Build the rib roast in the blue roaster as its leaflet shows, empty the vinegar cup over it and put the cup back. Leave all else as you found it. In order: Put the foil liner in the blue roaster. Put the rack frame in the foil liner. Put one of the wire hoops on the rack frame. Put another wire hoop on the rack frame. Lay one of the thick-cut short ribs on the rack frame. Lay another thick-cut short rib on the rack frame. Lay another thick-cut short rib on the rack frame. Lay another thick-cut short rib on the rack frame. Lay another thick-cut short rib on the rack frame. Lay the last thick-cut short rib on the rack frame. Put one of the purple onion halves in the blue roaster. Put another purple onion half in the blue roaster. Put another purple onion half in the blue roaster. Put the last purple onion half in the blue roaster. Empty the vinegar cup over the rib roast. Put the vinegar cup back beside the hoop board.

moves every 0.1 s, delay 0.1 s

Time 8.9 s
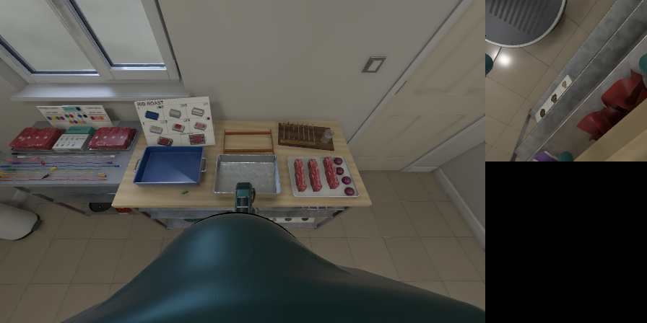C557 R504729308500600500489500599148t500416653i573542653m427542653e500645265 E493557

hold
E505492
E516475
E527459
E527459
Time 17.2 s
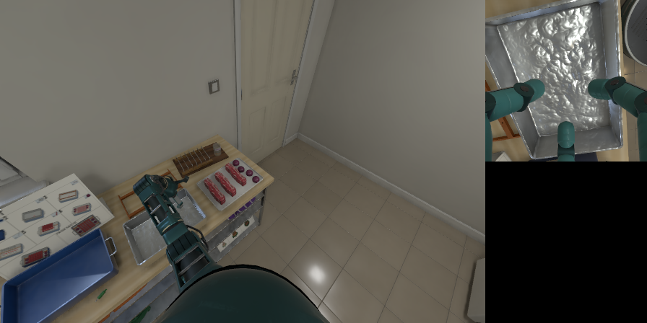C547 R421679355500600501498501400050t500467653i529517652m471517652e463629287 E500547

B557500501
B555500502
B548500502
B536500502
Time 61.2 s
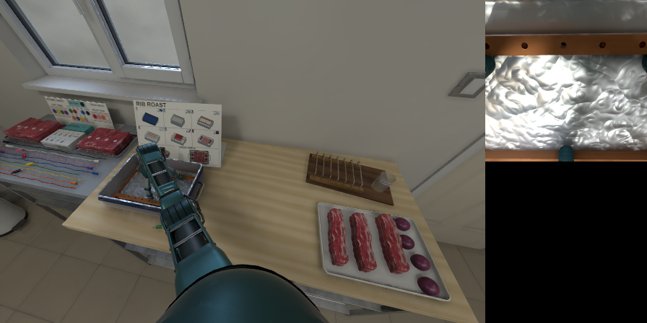C547 R408660368498600500574501433146t500418653i575543652m434538656e460612302 E500547

Rt500495499i517510489
Rt500501500i506504496m476514486
Rt500508500i494497500m495503495
Rt500511500i488493501m502499497
Rt500510499i487493501m505497497
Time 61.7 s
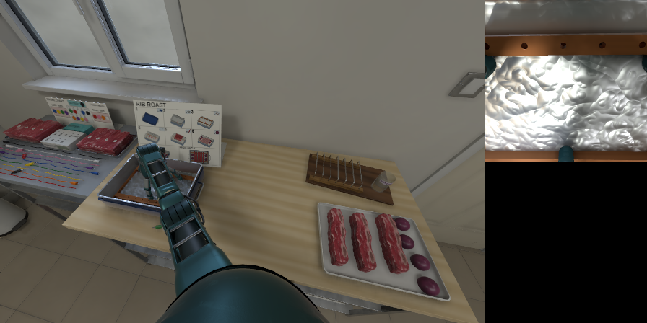C547 R408660368498600501574502433144t500420653i574543651m434538655e460612302 E500547

Rt500503500i497498501m501500500
R501500500t500506502i488493503m512493503
Rt500495500i497498500m502499500
Rt500499499
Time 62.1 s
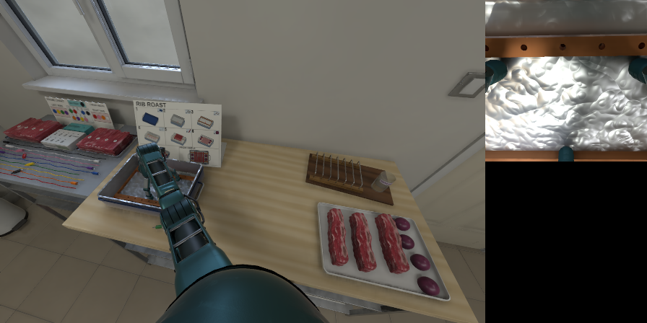C547 R408660368498600500574501433128t500430653i563537653m437537653e460612302 E500547

Rt500500498i500500498m499500498
Rt500504499i500500499
Rt500509501i488493501m512493501
Rt500501500i500500501m501500500
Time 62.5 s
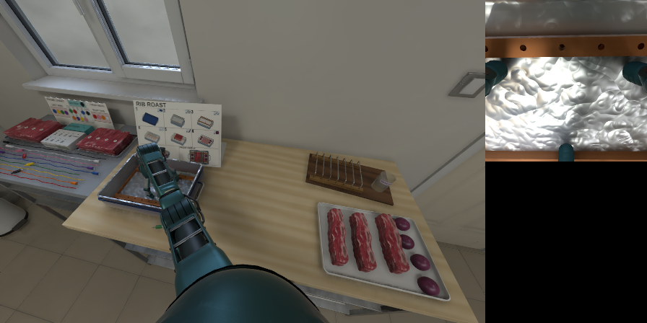C547 R408660368498600500574501433121t500430652i559534652m441534652e460612302 E500547

Ri502501500
hold
Ri503502499
hold
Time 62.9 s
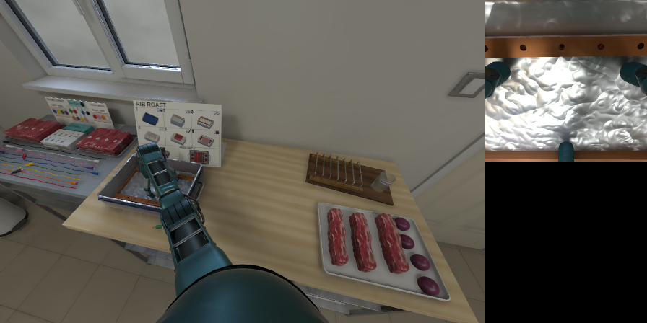C547 R408660368498600500574501433118t500432652i558534653m442533653e460612302 E500547

hold
R500487500t500507500i495497500m505497500
R500473500t500513500i490494500m510494500
R500463500t500513500i489494500m510494500
R500460499i489494500m510494500
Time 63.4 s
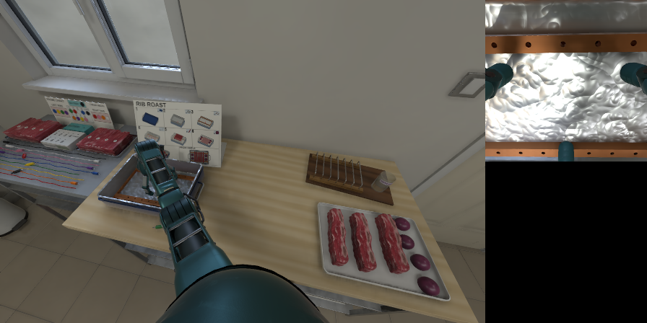C547 R408655368498600500574501433109t500438652i555532652m446531652e460611303 E500547

R500454500500499499500i489494500m510494500
R501448501501498499500t500502500i489494500m510494500
R504446502502496497500t500505500i490494500m510494500
R510450505505493493500t500507500i490494500m510494500
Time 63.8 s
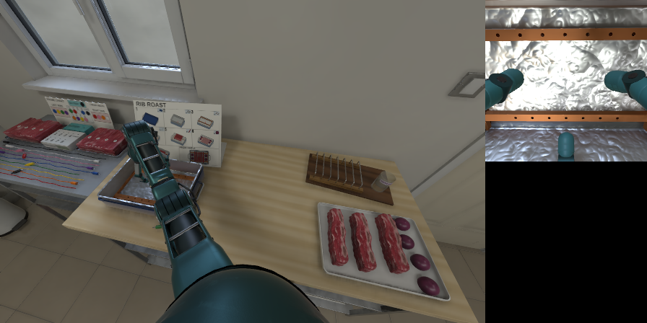C547 R408635368498600501575502434084t500446652i542524652m458524652e457604306 E500547

R523465512512485486500t500512500i490494500m510494500
R535481518519476479500t500512500i490494500m510494500
R542494522522471474500t500512500i490494500m511494500
R543499523523471472500t500512500i490494500m511494500
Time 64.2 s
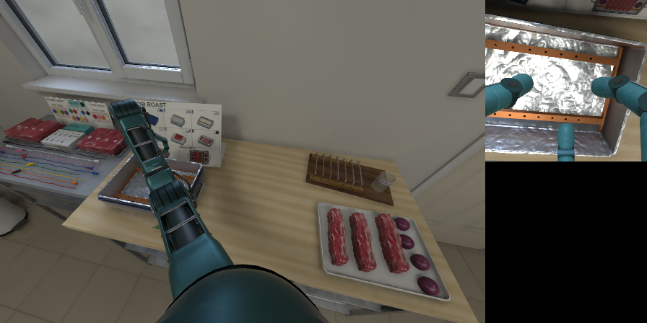C547 R418620373515597520587496452059t500457652i530518652m470518653e456599308 E500547

R543501522522471472500t500512500i491495500m509495500
R542501521520470471500t500512500i495497500m505497500
R541502521518470469500t500503499i498499499m502499499
R541502521518470469500t500506498i491495496m509495496
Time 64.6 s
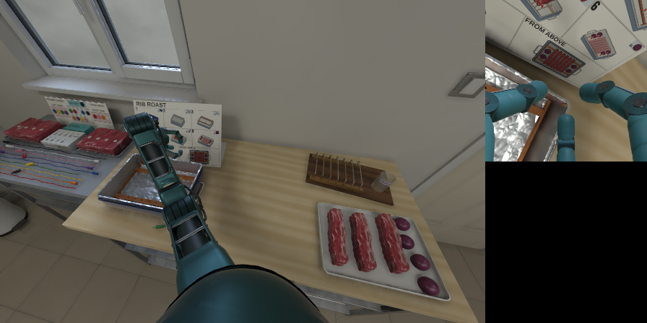C547 R437619384533573559594468487033t500472653i520512653m480511653e462612304 E500547

R540501519516470468500t500502500i499499500m501499500
R540501518515470467500t500503501
R538501518513471467500t500502501
R538501517512471466500t500504499i494497498m506497498
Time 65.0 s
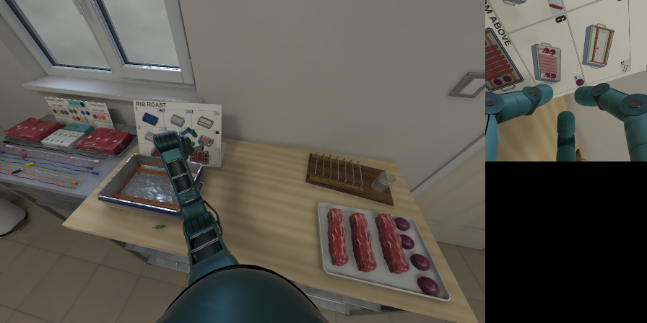C547 R454619393526540588569429512025t500476652i517510652m483510652e474625299 E500547

R537500516510470466500t500511495i485492492m514492492
R537500514509470465500t500501500i501501500m498501500
R537499513507471465500
R537500513505471464500
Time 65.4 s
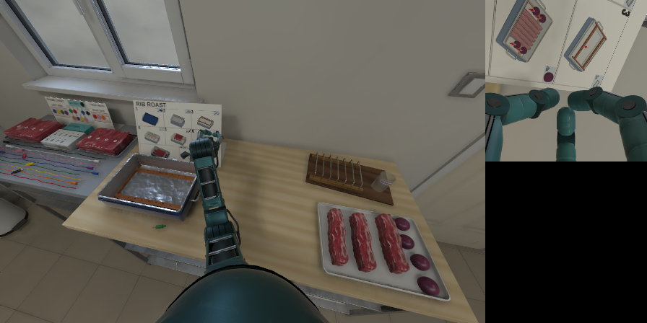C547 R470618400499518598518403518008t500484649i509505648m491505648e487631296 E500547

R537499512504470464500
R537499511503470464500
R538498510501471464500i501500501
R539497509499471464500
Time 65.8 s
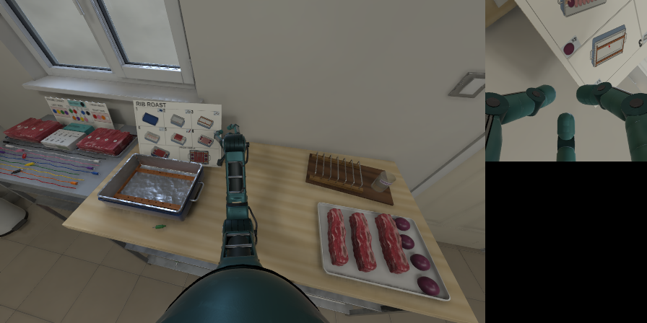C547 R485618405466522592461408507025t500479652i518510652m482511652e499629300 E500547

R540497508497471464500
R540497507496471464500
R540497506494472464500
R542498505493472464500
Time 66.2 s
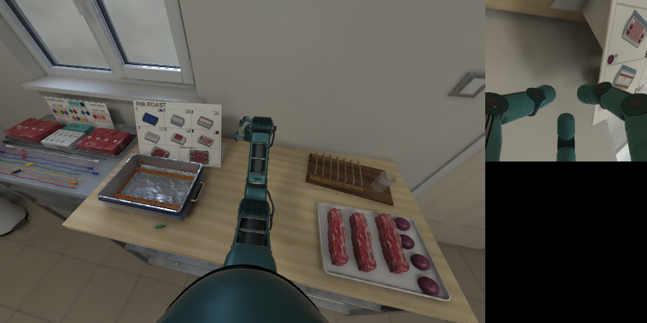C547 R501617408448547571422440483026t500479652i519511653m481511652e510617311 E500547

R543497505492472464500
R544497505490472464500
R543497504489472465500
R542498504489474467500
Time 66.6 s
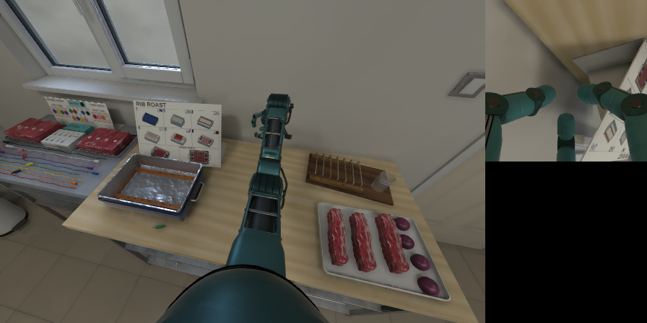C547 R520617410458580542415481451026t500479652i519511653m481511652e517599320 E500547

R535498503490478472500
R526499502492483478500
R514500501496491487500
R504500501
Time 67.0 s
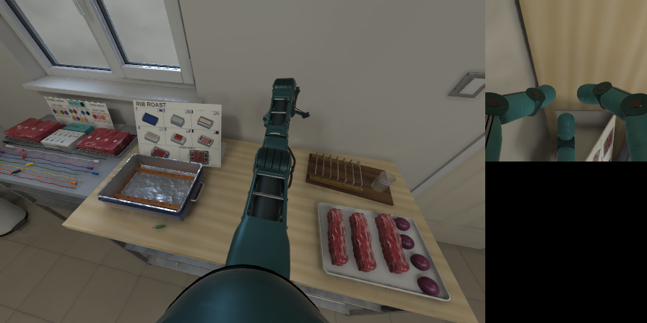C547 R537617410485597518432503426026t500479652i519511653m481511652e519582325 E500547

hold
hold
hold
hold
B498500497
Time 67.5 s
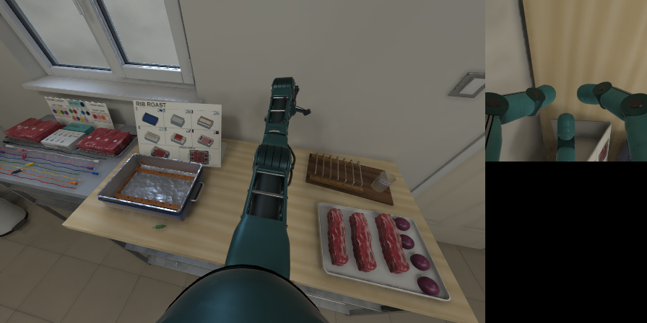C547 R538617410488598517434506425026t500479652i519511653m481511652e519581326 E500547

B493500488
B487500474
R502498497 B480501461
R503498497 B473501450
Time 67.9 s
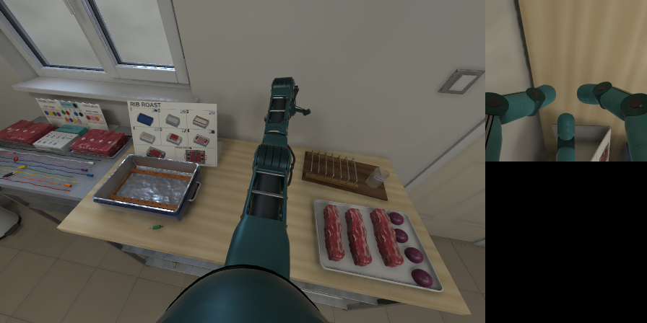C547 R538618410489598517434505425026t500479652i519511653m481511652e520581325 E500547

B467501442
B464502435
R500498499 B463502428
B461503425
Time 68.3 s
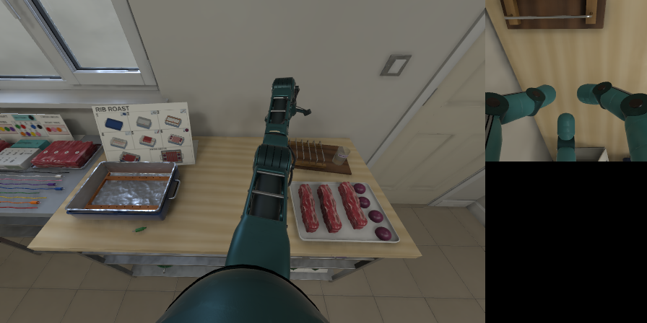C547 R538617410488598517434505425026t500479652i519511653m481511652e519582326 E500547

R500500500 B462502426
B464502430
B467502437
B471502444
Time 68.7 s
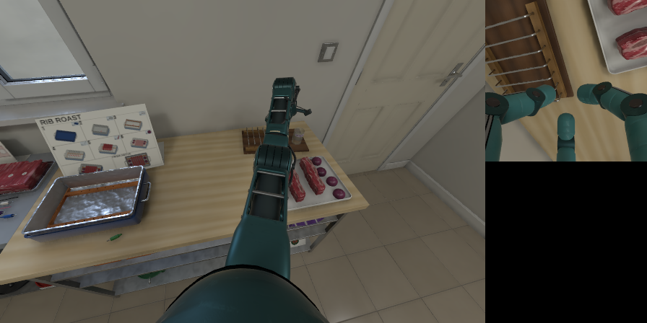C547 R538617410488598517434505425026t500479652i519511653m481511652e519581326 E500547

B477501456
R498501501 B484501469
B491500482
hold
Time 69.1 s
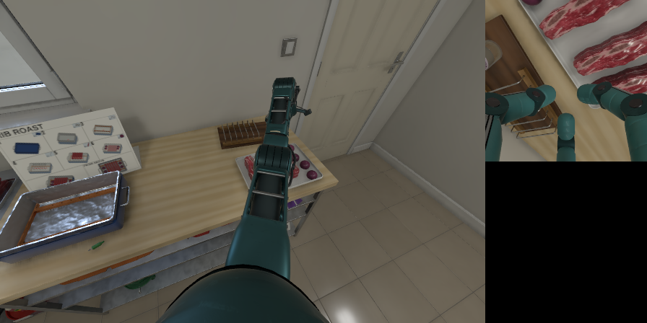C547 R538617410488598518434506425026t500479652i519511653m481511652e519582326 E500547

R497501503
hold
hold
hold
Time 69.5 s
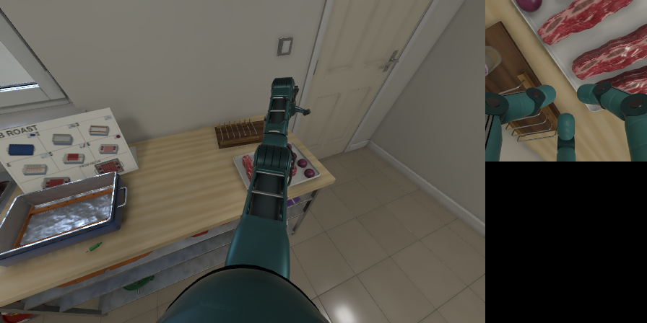C547 R538617410488598517434505425026t500479652i519511653m481511652e519581325 E500547

R501499499
hold
hold
hold
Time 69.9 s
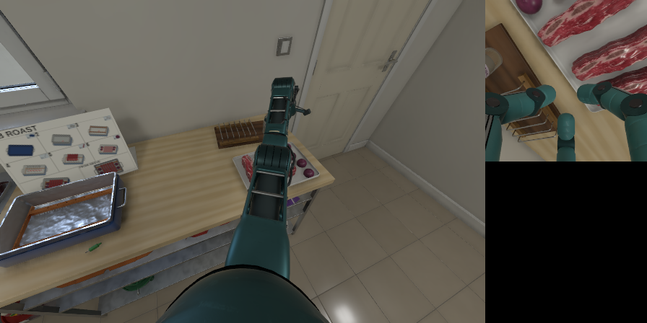C547 R538617410488598517434506425026t500479652i519511653m481511652e519581326 E500547

hold
B503500500
B513500500
B528500499
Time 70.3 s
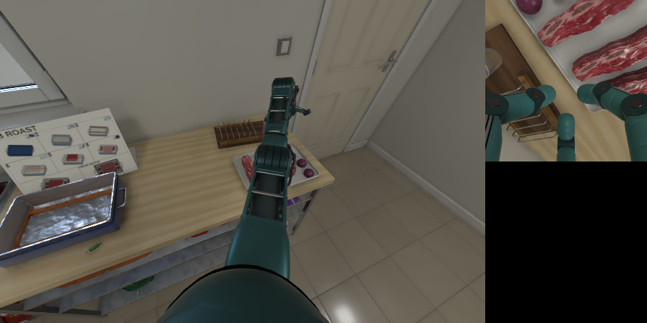C547 R538617411488598518434506425026t500479652i519511653m481511652e519582326 E500547

B542500498
B552500497
B557500497
B558500498
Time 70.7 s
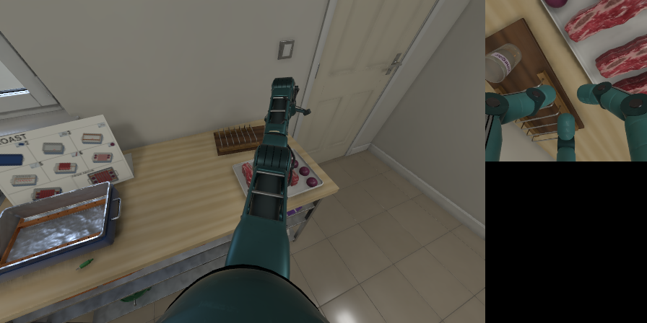C547 R538617411488598518434506425026t500479652i519511653m481511652e519582326 E500547

B554500498
B545500498
B532500499
B517500500
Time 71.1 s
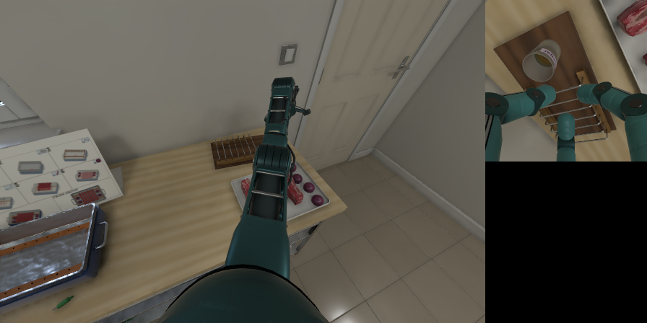C547 R538618410488598517434505425026t500479652i519511653m481511652e519581325 E500547

B505500505
B499500519
R499497497 B499500537
R497500501 B500500552
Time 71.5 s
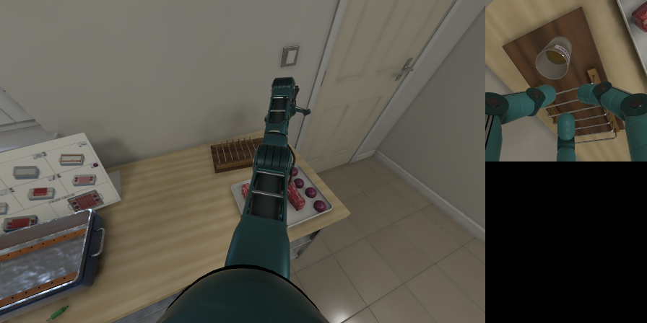C547 R538617410488598517434505425026t500479652i519511653m481511652e519581326 E500547

B500500562
R498502502 B500500568
R499499499 B500500569
B500500565
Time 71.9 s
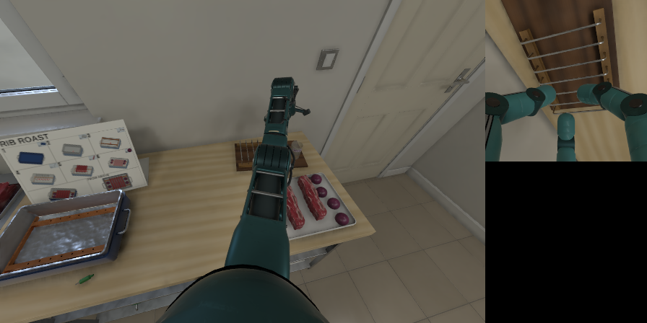C547 R537618410488598517434505425026t500479652i519511653m481511652e519581325 E500547

B499500557
B499500545
B500500529
R502500499 B500500512
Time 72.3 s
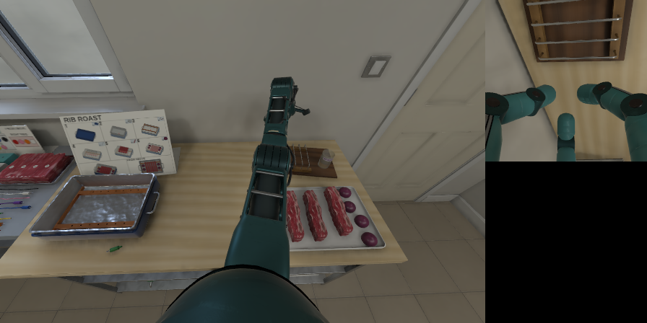C547 R537617410489598517434506425026t500479652i519511653m481511652e519581326 E500547

R503500499
hold
R501500500
hold
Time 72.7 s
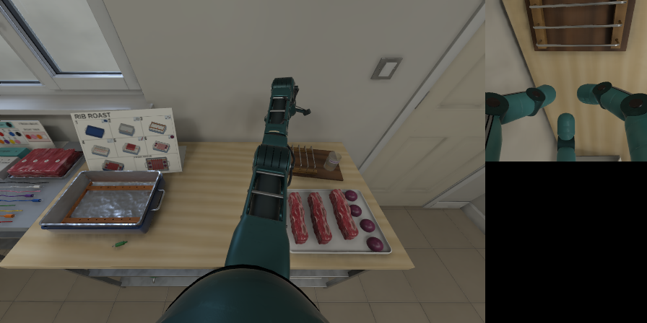C547 R538617410488598517434506425026t500479652i519511653m481511652e519582326 E500547

hold
hold
hold
B502500500
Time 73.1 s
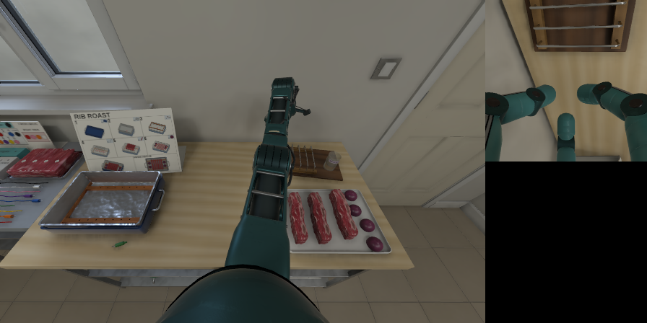C547 R538617410488598517434506425026t500479652i519511653m481511652e519582326 E500547

B505500500
B507500500
hold
hold
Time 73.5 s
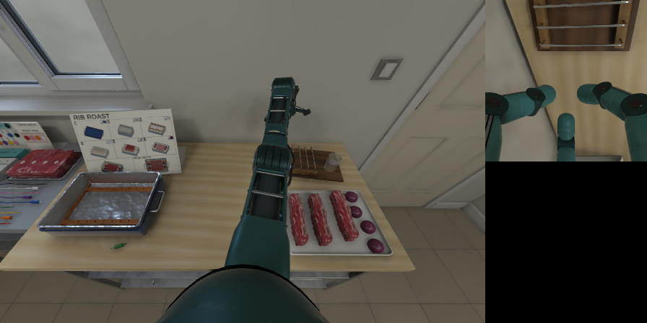C547 R538617410488598517434506425026t500479652i519511653m481511652e519582325 E500547

hold
hold
hold
hold
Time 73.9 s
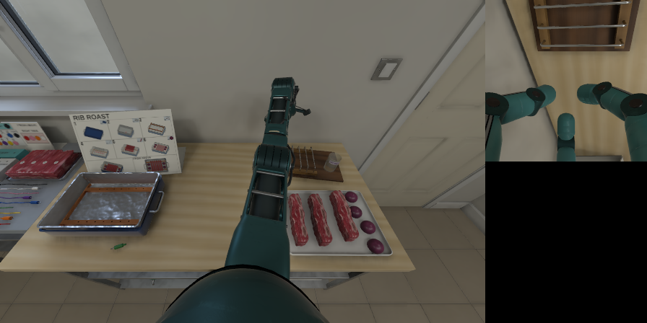C547 R538617411488598518434506425026t500479652i519511653m481511652e519582326 E500547

hold
hold
hold
R500500500
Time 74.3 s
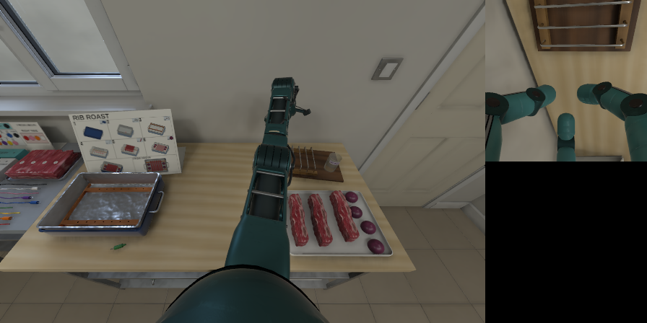C547 R538617410488598517434506425026t500479652i519511653m481511652e519582326 E500547

R500505500e500505500
R500512500e500513500
R500520500e500520500
R500525500e500524500
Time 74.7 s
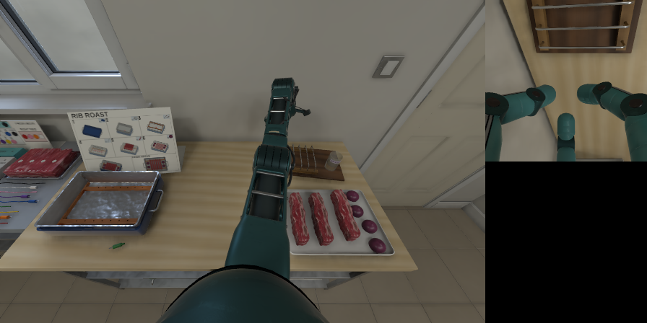C547 R538617410488598517434506425026t500479652i519511653m481511652e519581326 E500547

R500528500e500526499
R500525500e500523500
R500521500e500521500
R500520500e500521500
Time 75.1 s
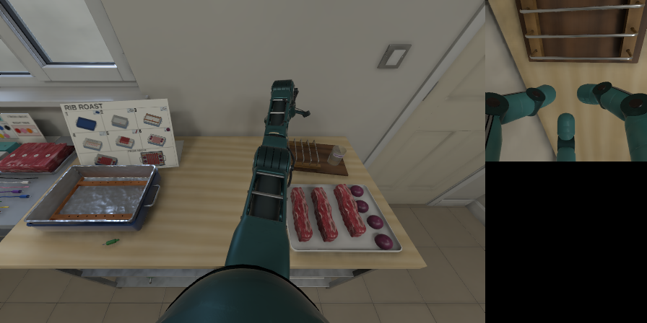C547 R538619410488598517434506425026t500479652i519511653m481511652e519582325 E500547

R500522500e500523500
R500521500e500522500
R500516500e500519501
R500507500
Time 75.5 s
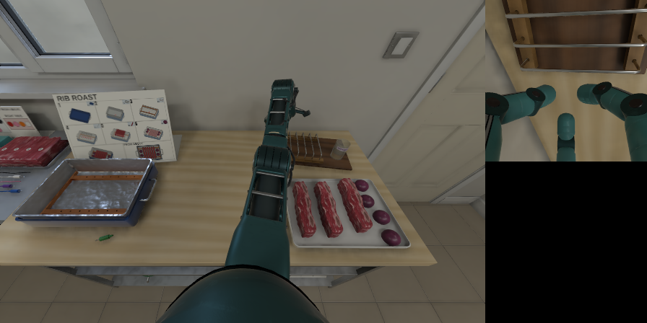C547 R538618410488598517434506425026t500479652i519511653m481511652e519581325 E500547

hold
hold
hold
hold
